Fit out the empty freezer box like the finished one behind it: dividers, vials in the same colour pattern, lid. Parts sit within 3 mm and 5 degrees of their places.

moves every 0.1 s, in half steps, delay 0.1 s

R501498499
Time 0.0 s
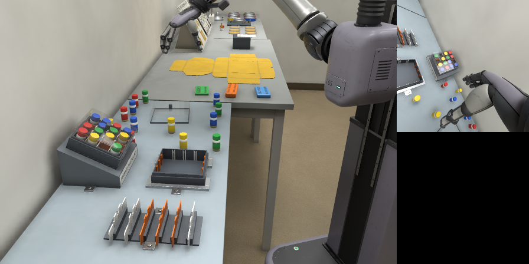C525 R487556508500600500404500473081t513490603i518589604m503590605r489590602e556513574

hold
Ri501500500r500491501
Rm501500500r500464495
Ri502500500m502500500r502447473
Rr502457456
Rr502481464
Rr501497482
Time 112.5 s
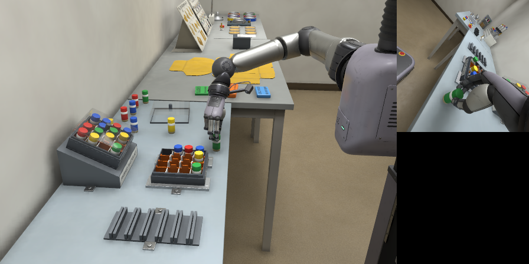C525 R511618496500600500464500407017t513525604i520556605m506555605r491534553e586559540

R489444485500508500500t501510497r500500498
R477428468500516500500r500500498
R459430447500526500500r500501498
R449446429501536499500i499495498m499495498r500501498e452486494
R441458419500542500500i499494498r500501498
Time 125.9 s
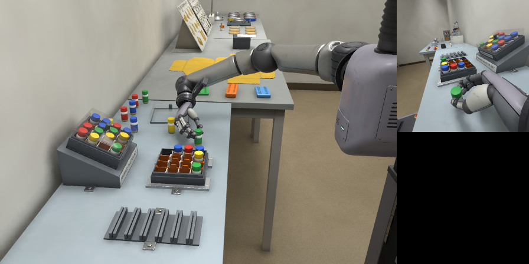C525 R496621506556560443429499429018t514524604i520555605m505554605r491536547e551568526

Rt500498500i500503500m500502500
hold
Rm500501500
R503488497t500499500m500501500r500499502e509498505
R503472497m500502500r500498505e512492511
R501448499500500503500t499499500r500498505
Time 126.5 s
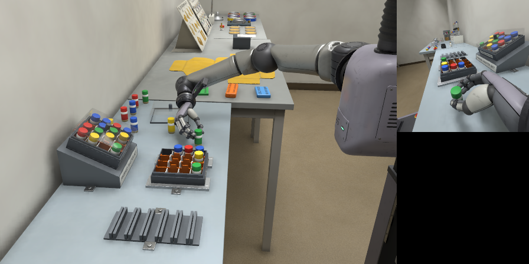C525 R497621506556560443429499429024t513521604i520559605m505557605r491535548e552568527

R501426499502500504500r500499505
R503428497509498511500r500500504
R504448496518496522500t500499500
R505474494524496530500
R505490494528494534500
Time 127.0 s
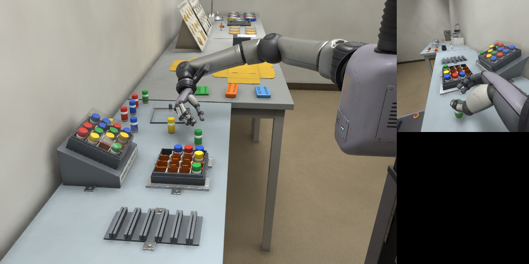C525 R497609506553565446430498428025t513521604i520559605m505558605r491534554e557561531

R507496493530494535500r500500501
R507498493531494537500
R507500493531494537500
R507500493530494535500
R507502493530494535500
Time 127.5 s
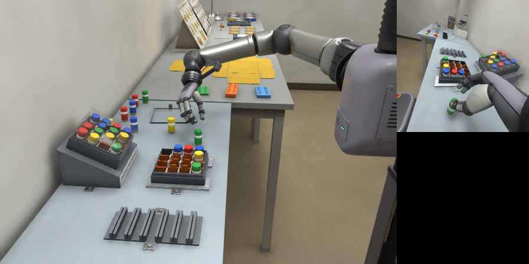C525 R497609505535587465434496425026t513520604i520559605m505558605r491534556e567556536

R507502493531494534500
R507502493533492535500
R507504493531492534500
R505508494530494530500
R505514494524494524500
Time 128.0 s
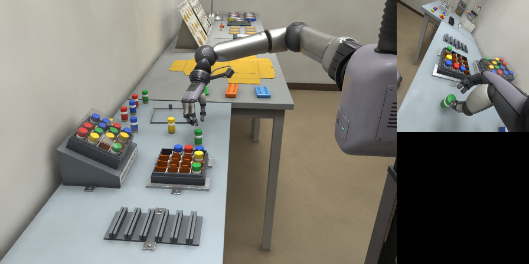C525 R498610505509599490439498421026t513520604i520559605m505558605r491534556e578555539

R503516494518496516500
R501514496
hold
R501504499
hold
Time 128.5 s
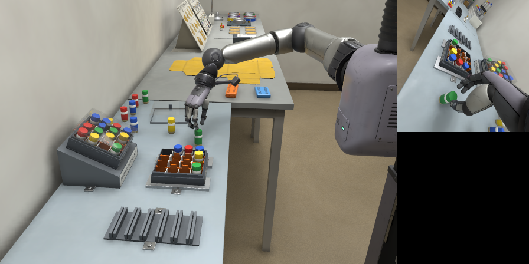C525 R498613505500600500441500419026t513520604i520559605m505558605r491534556e580556540

hold
hold
R500508497
R500518497
R498526496
R500528497
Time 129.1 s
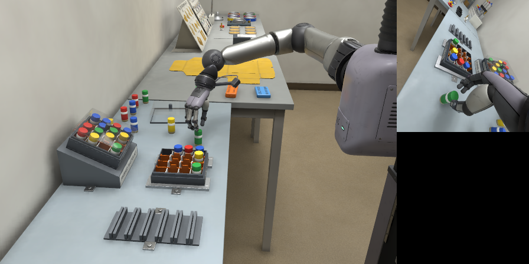C525 R498615505500600500441500419026t513520604i520559605m505558605r491534556e580556540

R500520497
hold
hold
hold
Rt500503500i500496500m500496500
Rt500504500
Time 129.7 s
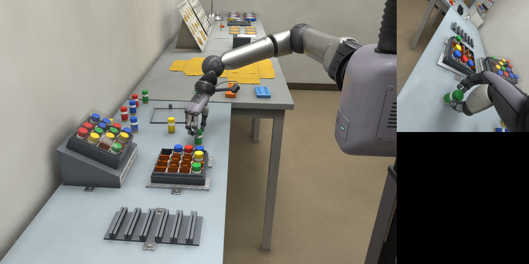C525 R498619504500600500441500419026t513520604i520559605m505558605r491534556e579556539

Ri500496500m500496500
Rt500504500i500495500m500496500
Rt500499500m501500500
Rt500502500i499499500m500499500
Rt500508498i499498499m500497499r500500498
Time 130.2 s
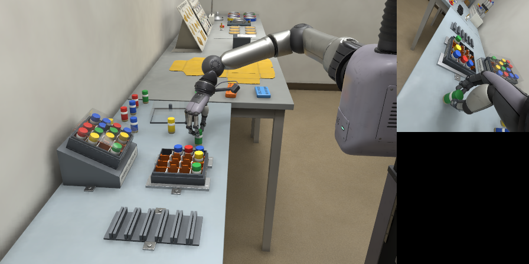C525 R498619504500600500441500419019t513522605i520553606m505555605r491534556e579556539

Rt501512497i499497498m500495498
R500496497t501510497m500496498r500500497
R500480497t501510498i499495499m500495498
R500460494499502501500r500500498
R495438473500506503500m500494498r500500498
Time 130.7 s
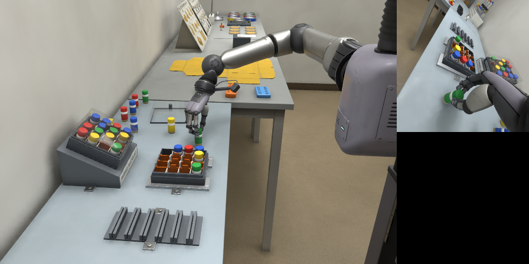C525 R498616504500600500441500419017t513524604i520554605m505554605r491534552e580556540

R490426445500512500500t501510497r500500498e497490500
R480428409500518500500
R475440385500524500500t501511497i499494498r500501498
R471452371500526500500r500501498
R471458368500526500500r500501498
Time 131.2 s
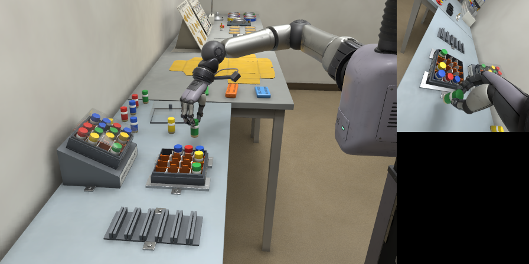C525 R494603487500600500431500428017t513524604i520553605m506554605r491535549e574552538

R476482381500524500500t501512497m499494498r500501498
R480506400500520500500
R487528437499514501500e457494479
R494538468e473512489
R498532490e493512499
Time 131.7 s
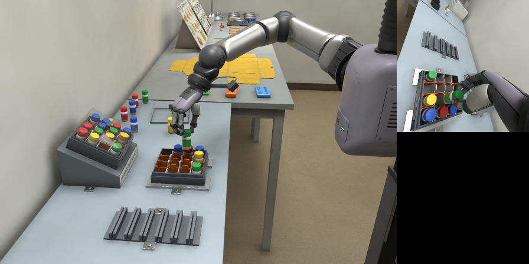C525 R490603468500600501422500437017t513524604i520553605m505554605r491536547e562546533

R501520499e497508500
R501510499
hold
hold
hold
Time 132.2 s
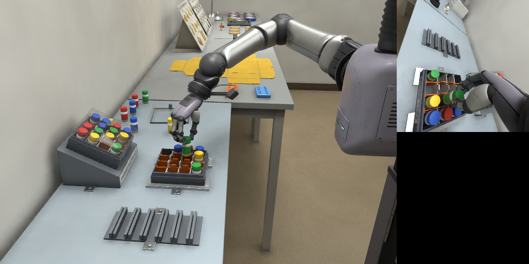C525 R490607468499600500422499438017t513524604i520553605m505554605r491536547e561548532

R503512497
R504526498
R506544497
R503552497
R503548497
R501536499
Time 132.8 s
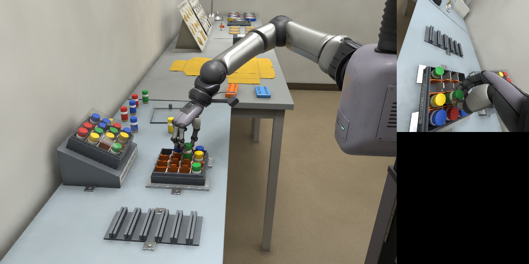C525 R490614468499600500422499438017t513524604i520553605m505554605r491536547e560550532

R500520500
hold
hold
R501502499t500512496
hold
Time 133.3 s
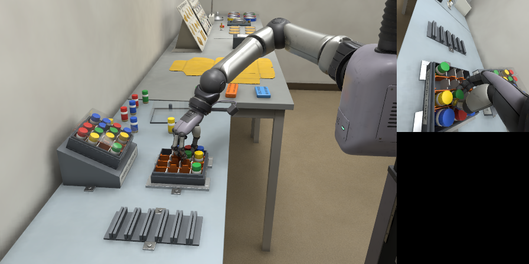C525 R490618468499600500422499438016t513524604i520553605m505554605r491536547e559551532

Rt500509498i499496499m500496499
Rt500503500i500499500m500498500
Rt501499500i500501500m500501500
Rt501498500i500502500m500502500
Rt501497500i500504500m500504500
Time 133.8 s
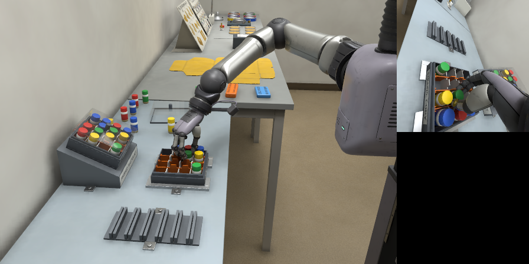C525 R490618468499600500422499438019t512522605i520554605m505554605r491536547e559551532

Rt500498500
Rm500503500
Ri500503500m500503500
R500498497
R500486497
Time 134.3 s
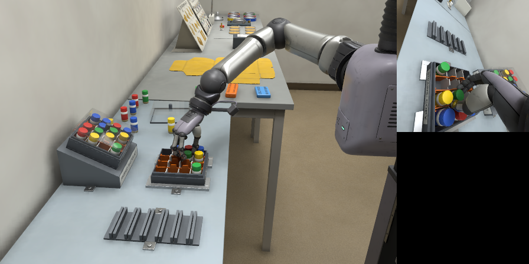C525 R490618468499600500422499438025t513520605i520558605m505558604r491536547e559551532

R499468501i500500501m500502501
R495450517m500500501r500499502
R491442540r500499504
R482456573r500499504e538504518
R476478600m501500500r500499505e539516519
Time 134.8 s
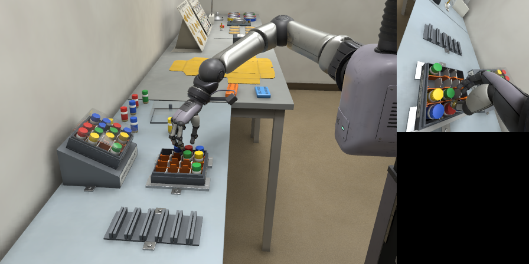C525 R489609474499600500422499438026t513520605i520558606m505559606r491535551e563549534

R473498616500500497500r500499504e533522517
R472504623r500499503
R472506623
R472506623
R472506623r500500501
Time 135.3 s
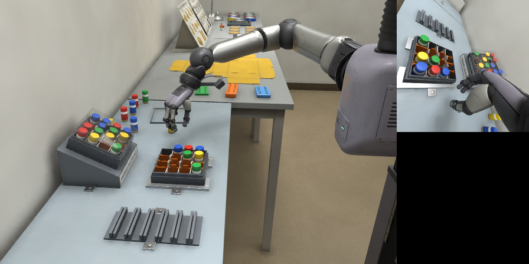C525 R482609500501600499422500438026t513520605i520558606m506559606r491533555e569553536

R470504622
R472504620
R474506612
R480510584
R487514553
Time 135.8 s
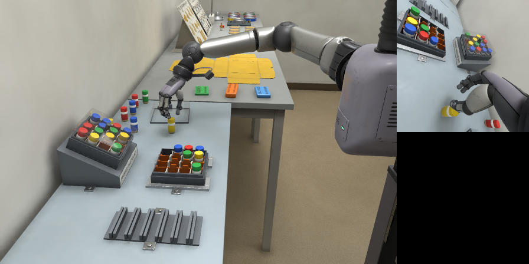C525 R477611523501600499422500438026t513520605i520558606m506559606r491533556e567554536

R495516523
R499512507
hold
hold
hold
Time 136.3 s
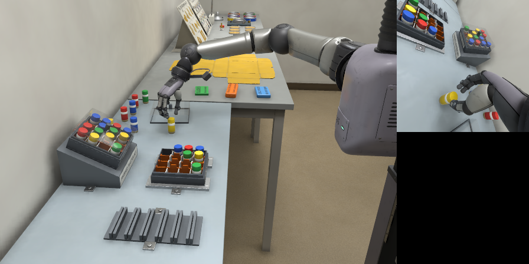C525 R476614528500600500422500438026t513520605i520558606m506559606r491533556e564556534

R500508497
R501516499
R501524499501500501500
R501524499
R500518497
hold
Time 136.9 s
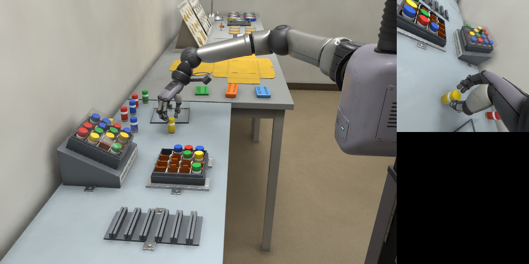C525 R476617528500600500422500438026t513520605i520558606m506559606r491533556e564557534

hold
R501498499
hold
Rt500505500i500494500m500495500
Ri500493500m500494500
Rt500505500i500492500m500494500
Rt500500499i500497499m500494500
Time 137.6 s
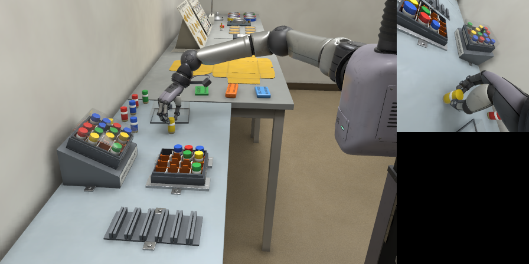C525 R476619528500600500422500438020t513523605i520554606m506555606r491533556e563557534

Rt500505499i499496499m500498499
Rt501512497i499494498m499497498r500500498
Rt502518495i499492497m499495497
Rr500500497
R501496499i499491497m500493497
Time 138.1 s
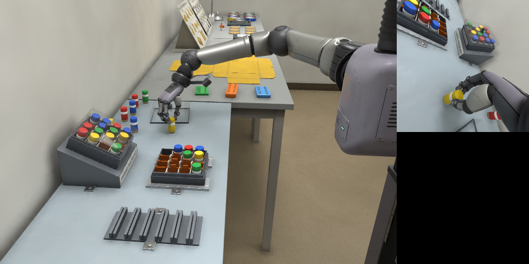C525 R475619528500600500422500438017t513523605i520552606m505553605r491533554e563557534

R500482497i498491497r500500498
R502466491r500500498e507494504
R508452464e517488508
R515448433r500500498e526484510
R520452401e529482510
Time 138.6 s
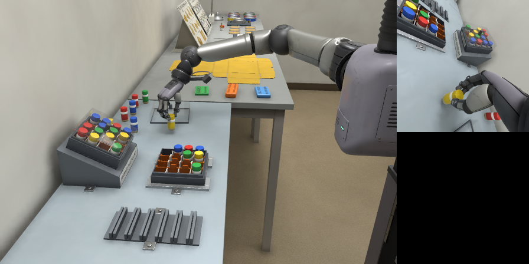C525 R476614526500600500422500438016t513524604i520552606m505553605r491534551e565556535

R523460383r500501498
R525468374
R527470373
R527470373r500501498
R528472371
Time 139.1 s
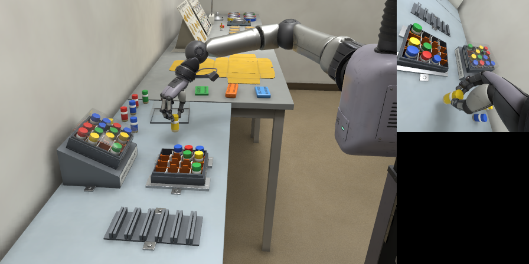C525 R480606503500600501422500438016t513524604i520552606m505553605r491534549e568552536

R527472370e478478488
R527472373e469478483
R525472371499498499500e462476479
R525476377e456474474
R522498396
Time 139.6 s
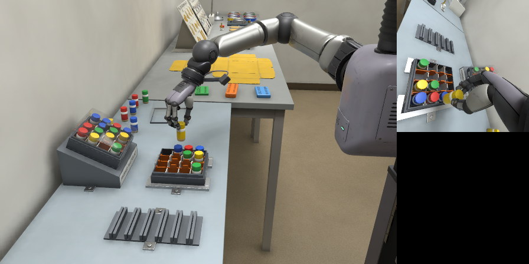C525 R486600476500600501422500438016t513524604i520552606m505553605r491535547e564547533

R516524420
R511540453
R507542477
R503530494
R501518499
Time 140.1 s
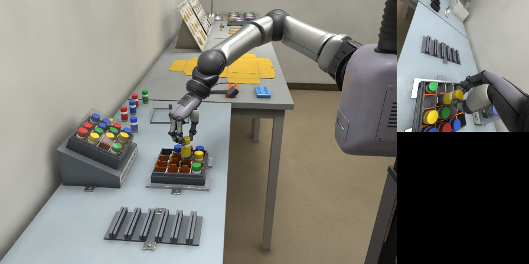C525 R489605460500600500422500437016t513524604i520552606m505553605r491535547e556545529

R500508497
R500502497
hold
hold
R500512497
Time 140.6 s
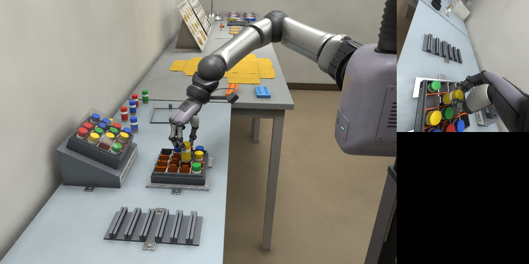C525 R489607460500600500422500437016t513524604i520552606m505553605r491535547e556545529

R498526496
R498544496
R498552496
R500548497
R501536499
